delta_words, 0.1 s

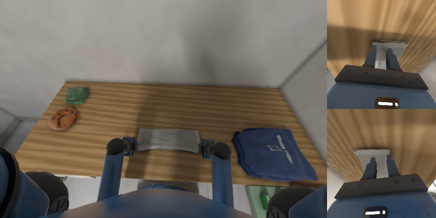R 221 768 264, -11 92 36, -7 36 -93, 31. L -171 768 279, 15 93 35, 3 -36 93, 30. Base. Head 3 54. Camera 1630, 0 81 58, 100 0 0

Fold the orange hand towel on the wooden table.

R right 6 up 25 near 6 tipnear 3 open 1 L left 6 up 25 near 5 tipnear 3 E500500
